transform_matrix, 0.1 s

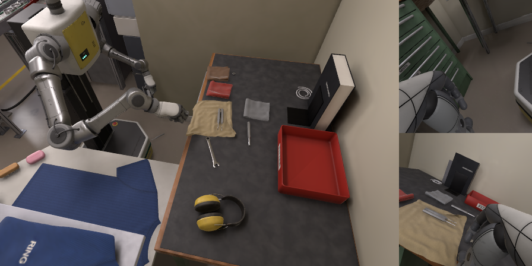R 704 -302 1023, 24 22 -94, 97 3 25, 8, tips 17 33 122, 18 68 124, 7 47 79, -11 43 71. L 272 324 563, -2 -2 -100, -71 70 0, 7, tips 17 -34 122, 18 -68 124, 7 -47 80, -11 -44 71. Base. Camera 930 -989 1820, -12 61 -78, 98 18 -1
right matrix: -0.085 0.967 0.242 0.704 0.975 0.031 0.221 -0.302 0.206 0.255 -0.945 1.023; gripper: 0.008; thumb: 0.017 0.033 0.122; index: 0.018 0.068 0.124; middle: 0.007 0.047 0.079; ring: -0.011 0.043 0.071
left matrix: -0.702 -0.712 -0.023 0.272 -0.712 0.702 -0.024 0.324 0.033 0.000 -0.999 0.563; gripper: 0.007; thumb: 0.017 -0.034 0.122; index: 0.018 -0.068 0.124; middle: 0.007 -0.047 0.080; ring: -0.011 -0.044 0.071
base: 0.000 0.000 0.000

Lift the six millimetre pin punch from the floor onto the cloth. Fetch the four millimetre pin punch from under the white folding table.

right matrix: -0.053 0.970 0.237 0.702 0.975 -0.001 0.220 -0.303 0.214 0.242 -0.946 1.006; gripper: 0.007; thumb: 0.016 0.033 0.122
left matrix: -0.702 -0.712 -0.023 0.271 -0.712 0.702 -0.024 0.324 0.033 0.000 -0.999 0.563; index: 0.018 -0.067 0.124; ring: -0.011 -0.043 0.071
